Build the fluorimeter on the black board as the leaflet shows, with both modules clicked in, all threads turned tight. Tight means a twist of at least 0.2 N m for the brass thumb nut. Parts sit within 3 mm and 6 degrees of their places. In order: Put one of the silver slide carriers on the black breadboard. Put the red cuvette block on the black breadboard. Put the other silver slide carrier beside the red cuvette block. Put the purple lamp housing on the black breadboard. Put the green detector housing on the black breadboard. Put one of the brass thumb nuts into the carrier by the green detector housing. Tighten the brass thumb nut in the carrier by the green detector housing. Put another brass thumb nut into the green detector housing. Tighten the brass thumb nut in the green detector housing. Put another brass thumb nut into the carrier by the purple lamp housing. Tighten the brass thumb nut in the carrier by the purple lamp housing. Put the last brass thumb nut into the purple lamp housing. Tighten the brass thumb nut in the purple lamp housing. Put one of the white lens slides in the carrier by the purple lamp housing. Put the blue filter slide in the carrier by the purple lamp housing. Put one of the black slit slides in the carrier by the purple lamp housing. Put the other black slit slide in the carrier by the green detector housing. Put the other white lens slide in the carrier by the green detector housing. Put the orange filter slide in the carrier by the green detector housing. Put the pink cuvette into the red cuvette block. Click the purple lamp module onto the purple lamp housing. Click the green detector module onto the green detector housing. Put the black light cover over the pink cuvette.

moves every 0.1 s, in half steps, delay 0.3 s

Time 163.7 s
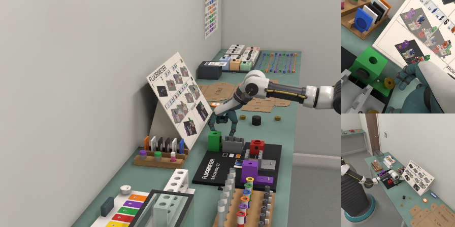C520 R544667644500600500404500527040t515520625i524576625m506574625r490540566l478539559e639620600

R527494462
R544496522
R539498563
R512500567m499492498
R483500539m500495499
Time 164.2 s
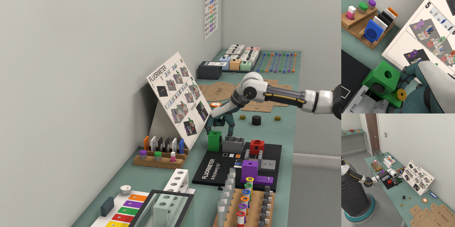C520 R542666635500600500404500527042t515520625i524574625m507579626r490540566l478539559e637623595

R463496479i499494500m500499500
R467494436i500499500
R496496431m500501500
R527496462
R544496522
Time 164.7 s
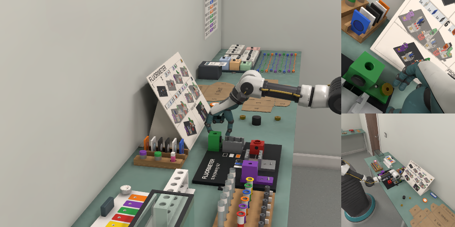C520 R541666642500600499404500527039t515520625i524573625m506573625r490540566l478539559e635619599

R539496563
R511498569m499492499
R483500544m500494499
R466496489i498494500m500499500
R471494452i499499500
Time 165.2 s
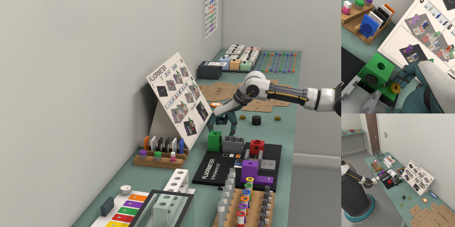C520 R544666641500600500404500527044t515520625i526582626m506576625r490540566l478539559e640622599

R486494453
hold
R503496496
hold
hold
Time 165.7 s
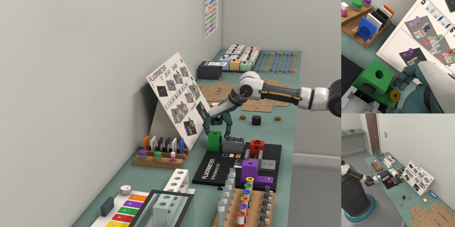C520 R539666639500600500404500527039t515520625i523574625m506574625r490540566l478539559e634620596

hold
hold
hold
hold
R503496496
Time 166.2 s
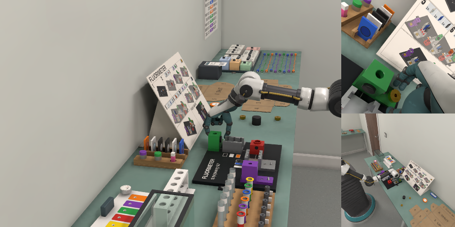C520 R540666639500600500404500527039t515520625i523574625m506574625r490540566l478539559e634620596

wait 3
R515494482
R530494476
R541496507
R534498550
R509500561m500492499
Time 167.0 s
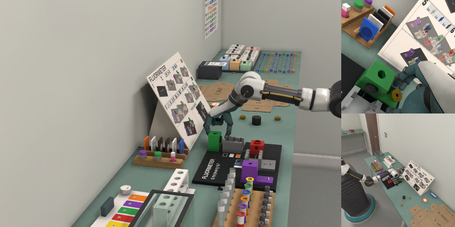C520 R541666637500600500404500527039t515520625i523574625m506574625r490540566l478539559e635621596

R483500539i499492499m500495499
R463496479i500494500m500499500
R469494435i500499500
R496494431m500501500
R527494462
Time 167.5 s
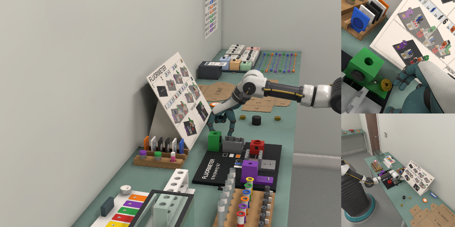C520 R542666645500600499404500527039t515520625i524574625m506573625r490540566l478539559e637619600

R544496522
R539498563
R511500569m499492499
R484500541m499493499
R463496479i499494500m500498500
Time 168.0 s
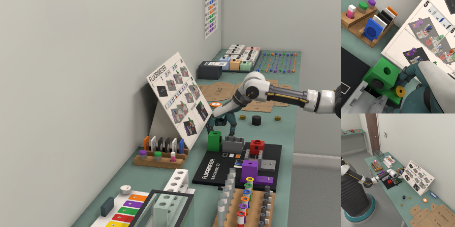C520 R543666637499600500404499527044t515520625i524577626m507581626r490540566l478539559e639623596

R468494433i500499500m500501500
R498494430
R527496462m500501500
R545498523
R537498564
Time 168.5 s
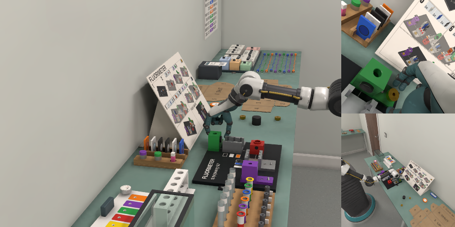C520 R539666638500600499404500527039t515520625i524573626m506574625r490540566l478539559e634620597

R511500569m499492499
R484500541m500493499
R465496478i499494500m500499500
R468494433i500499500
R496494431
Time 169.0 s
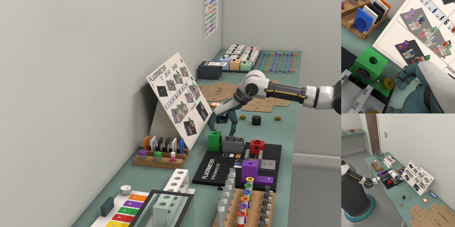C520 R544667644500600500404500527040t515520625i524576626m506574626r490540566l478539559e639620600

R525494463
R545496523
R539498563
R513500568m499492498
R483500539m500494498
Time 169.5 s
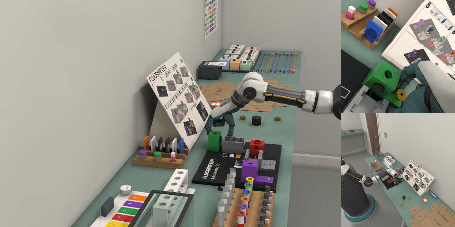C520 R542666635500600500404500527041t515520625i524574626m507579626r490540566l478539559e637623595

R463496479i498494499m500499500
R466494434i499499500
R496496431
R527496462
R545496523
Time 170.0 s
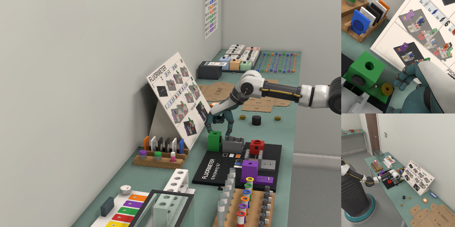C520 R541667642500600499404500527039t515520625i523573625m506573625r490540566l478539559e635619599

R539498563
R513500568m499492498
R484500541m500494498
R463494479i500494499m500499500
R466494434i500499500
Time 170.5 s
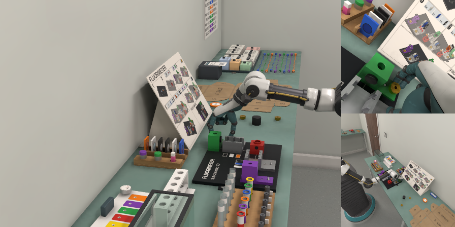C520 R544666641500600500404500527044t515520625i525582626m506576626r490540566l478539559e640622599

R496496431
R528496464m500501500
R545496523
R539498563
R510498568m499491499
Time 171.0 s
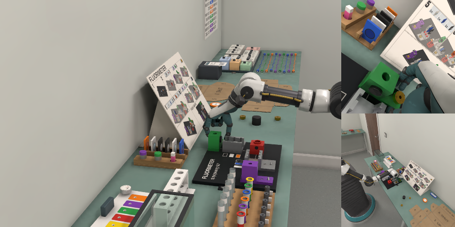C520 R540666636500600500404500527039t515520625i523574626m506574625r490540566l478539559e635621595

R484500541i498492499
R466494489m500499500
R472494454
R486494453
Ri500501500
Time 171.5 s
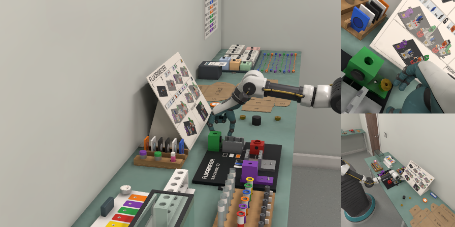C520 R543667645500600499404500527039t515520625i523574626m506573625r490540566l478539559e637619600

hold
hold
hold
R501496497
R503496494
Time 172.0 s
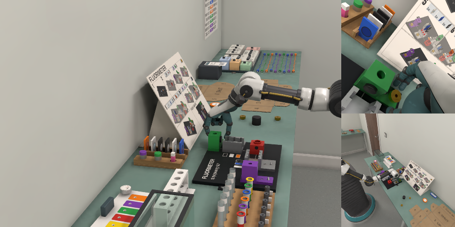C520 R540667639500600500404500527039t515520625i523574625m506574625r490540566l478539559e634620596

R516496480
R530496476
R539496508
R534498550
R509500561i500498500m500492498
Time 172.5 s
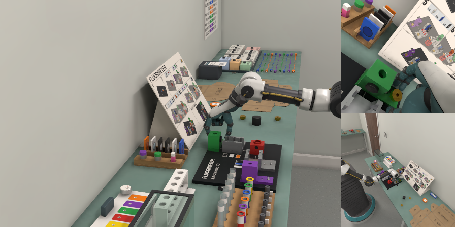C520 R541667637500600500404500527039t515520625i523574625m506574626r490540566l478539559e635621596

R483498539
R463494479i499494500m500499500
R469494435i500499500
R498496430
R528496464m500501500
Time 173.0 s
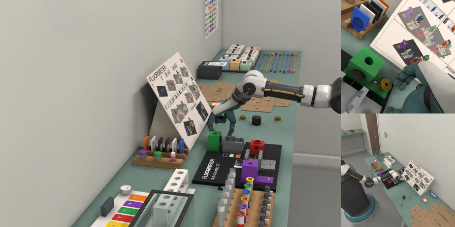C520 R543667645500600499404500527039t515520625i524574626m506573625r490540566l478539559e637619600

R542496523
R539498563
R512500567m499492499
R484500541m499494499
R463496479i499494499m500498500
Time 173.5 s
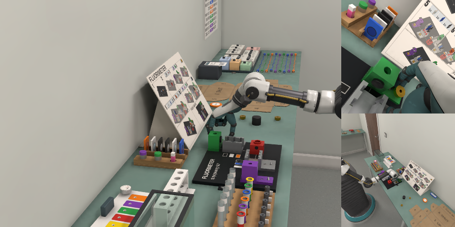C520 R543666637499600500404499527044t515520625i525577626m507581626r490540566l478539559e639623596

R467494436i500499500m500501500
R497496429m500501500
R527494462
R544496522
R537498564
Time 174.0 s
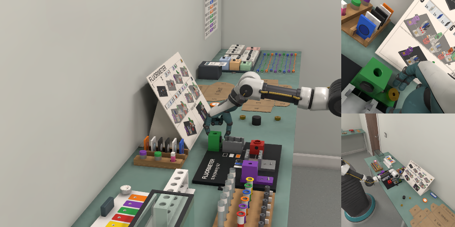C520 R539667638500600499404500527039t515520625i524574625m506574625r490540566l478539559e634620597

R511500569m499491499
R484500541i497493499m500493499
R465496478i498494499m500499500
R468494433i500499500
R496494431
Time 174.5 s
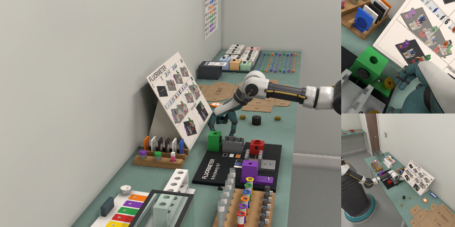C520 R544667644500600500404500527040t515520625i524576626m506574625r490540566l478539559e639621600

R526494465
R545496523
R539498563
R512500567m499492498
R483500539m500494499
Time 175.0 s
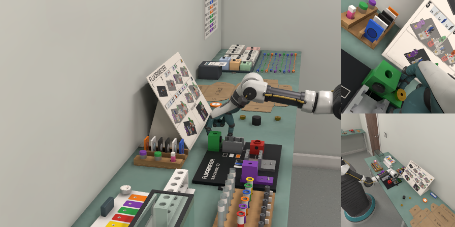C520 R542666635500600500404500527041t515520625i524574626m507579626r490540566l478539559e637623595

R463496479i498494499m500499500
R467494436i499499500
R498496430m500501500
R527496462
R544496522
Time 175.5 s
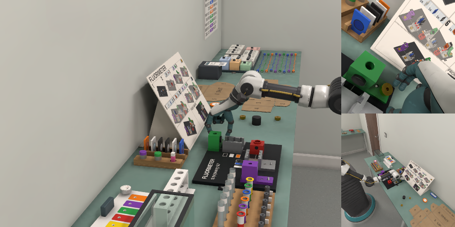C520 R541667642500600499404500527038t515520625i523573625m506573625r490540566l478539559e635619599

R539498563
R512498567m499492499
R484500541m500494499
R463496479i500494499m500499500
R467494436i500499500
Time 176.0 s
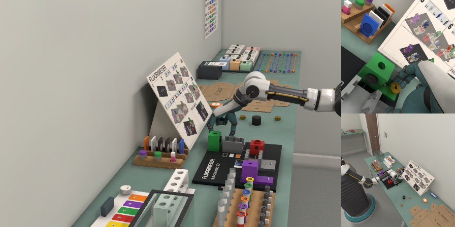C520 R544667641500600500404500527044t515520625i525582626m506576626r490540566l478539559e640622599

R499496436
R531494474
R546496525
R537498555
R508500555m499492498
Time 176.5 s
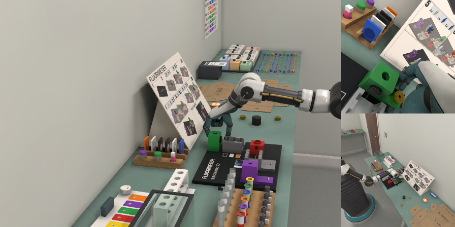C520 R540667636500600500404500527039t515520625i523574626m506574625r490540566l478539559e635621595

R481500536i498491499
R466496489i499493499m500499500
R472494458i500499500
R487496455m500501500
hold
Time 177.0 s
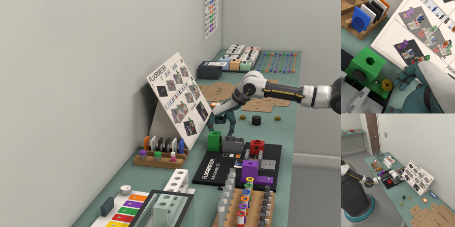C520 R542667645500600499404500527039t515520625i523574626m506573625r490540566l478539559e637619600

hold
hold
hold
hold
R517494486
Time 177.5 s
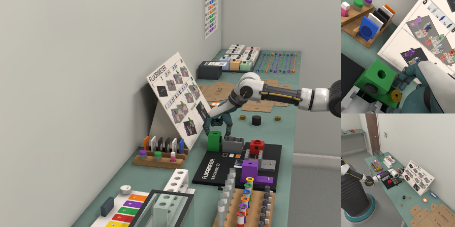C520 R540667639500600500404500527039t515520625i524574626m506574625r490540566l478539559e634620596

R534494483
R542496509
R530496543
R506500552m500493499
R482500533i498491499
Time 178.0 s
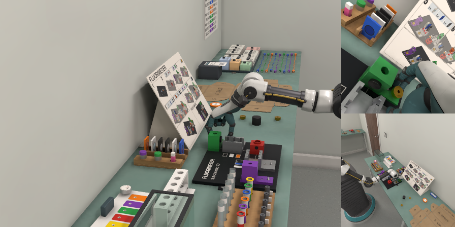C520 R543667637500600500404500527042t515520625i524575626m506579626r490540566l478539559e637622596

R466496484i499493499
R472494449i500499499
R500496443i500501500m500501500
R530496467
R542496514
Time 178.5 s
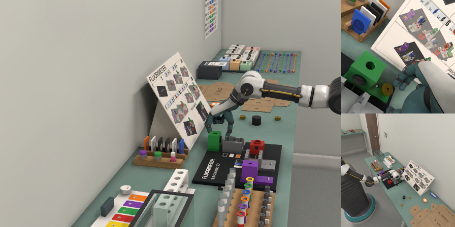C520 R541667642500600499404500527038t515520625i523572625m506574625r490540566l478539559e635619599

R534496550m500497500
R508498555m500492499
R482500537i498491499m500495499
R466496489i499493499m500499500
R471494456i500499500
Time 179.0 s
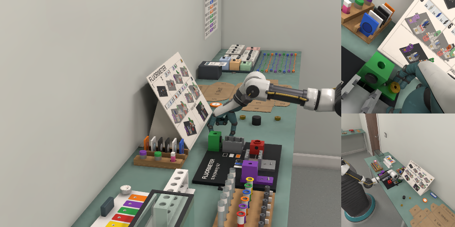C520 R544667641500600500404500527044t515520625i525582626m506576626r490540566l478539559e640622599

R487494455m500501500
hold
hold
hold
hold
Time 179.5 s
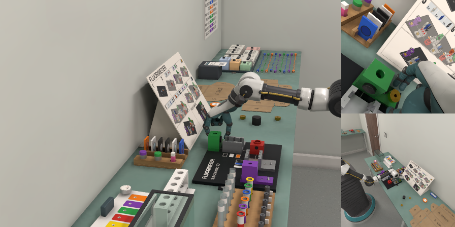C520 R540667639500600500404500527039t515520625i524573625m506574625r490540566l478539559e634620596

hold
R501496497501486502500t500506500i500495500m500495500
R499498498501472502500
R499498503500462500500t500506500i500495500m500495500
R499498503500462500500t500505500i500495500m500495500
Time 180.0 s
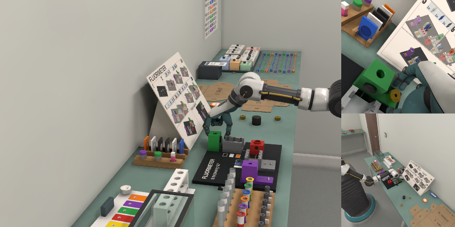C520 R540667639500600500404500527039t515520625i524573625m506574625r490540566l478539559e634620596

R501498502500474500500t500505500i500495500m500495500
Rt500505500i500495500m500495500
R502496495500496500500t500500499i500495500m500495500
Ri500499500m500495500
Rm500495500
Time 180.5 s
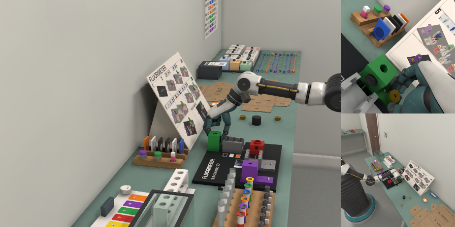C520 R539668640500600500400500503022t515528625i524565625m506565625r490540566l478539559e632616600

Rt501508499i499496499m500498499
Rt502518496i499491498m500495497r500501498l501500498
R504496498500504500500t502523494i498489497m500493496r500500497
R503496496500520500500t502521493m500492496r500500497l501500497
R501496497500538500500t503521493i498487496m500491496r500500497
